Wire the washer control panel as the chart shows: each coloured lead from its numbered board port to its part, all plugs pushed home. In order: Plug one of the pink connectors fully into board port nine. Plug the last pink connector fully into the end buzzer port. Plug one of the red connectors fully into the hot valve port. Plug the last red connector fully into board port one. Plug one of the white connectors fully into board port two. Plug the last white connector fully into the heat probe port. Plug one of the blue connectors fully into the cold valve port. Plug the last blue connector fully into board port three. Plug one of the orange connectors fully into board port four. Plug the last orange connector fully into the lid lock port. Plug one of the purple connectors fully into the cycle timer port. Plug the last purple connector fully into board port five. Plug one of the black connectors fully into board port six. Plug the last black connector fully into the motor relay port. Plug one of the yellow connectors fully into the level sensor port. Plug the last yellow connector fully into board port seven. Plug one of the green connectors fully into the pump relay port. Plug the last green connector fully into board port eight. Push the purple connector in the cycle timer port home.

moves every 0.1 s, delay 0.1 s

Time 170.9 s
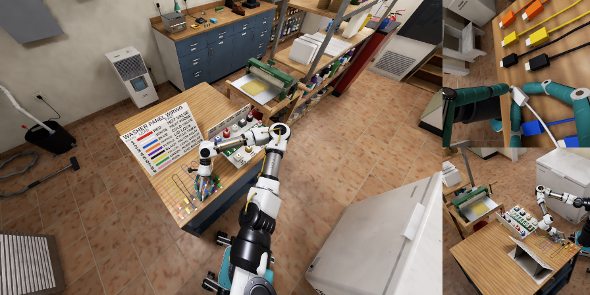C556 R474721309489571430510571570023t500481699i516508699m484508699e569641358 E429556

Rm498504501
Ri503504501m498504501
R501500500i503505501m497505501
hold
Rt500506500i496500501m504500501
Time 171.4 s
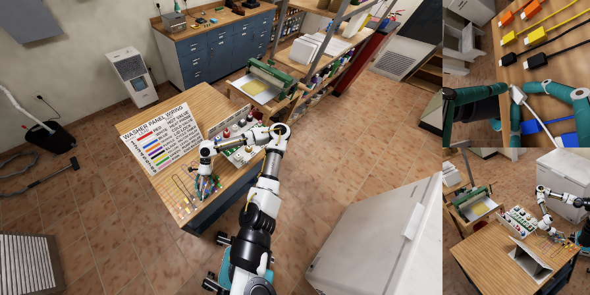C556 R474721310489571430510571570025t500479700i517508699m483508699e569641358 E429556

R501502500
Rt500506499m505499500
Rt500506500i495499500m506499500
Rt500505500i494499500
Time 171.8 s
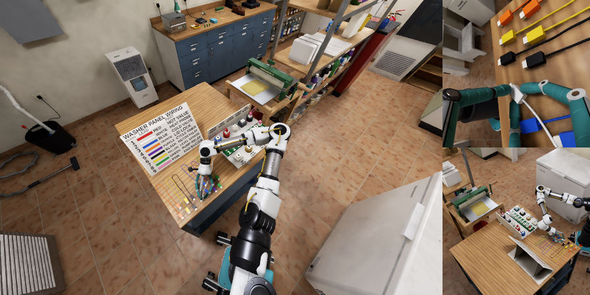C556 R474721310489571430510571570016t500486699i514505699m486505700e569641358 E429556

Rt500504500i499502500m501502500
R500500498t500505500
Rt500505500
Rt500502499i494499499m507500499
